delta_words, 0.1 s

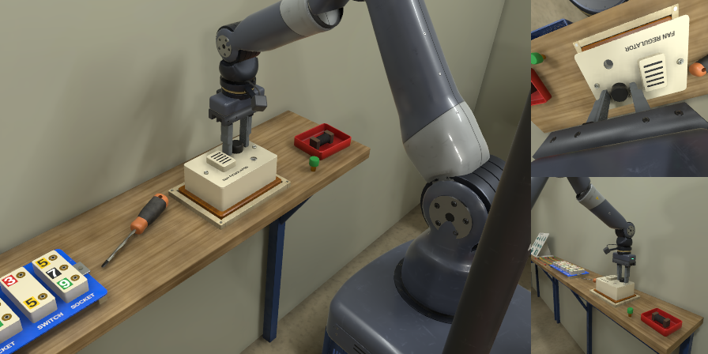R -35 631 1019, -2 100 0, -68 -1 -73, 38. Base. Camera 720, 2 57 82, 100 -4 0

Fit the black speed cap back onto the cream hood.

R up 1 tipaway 0 open 7 B500500500
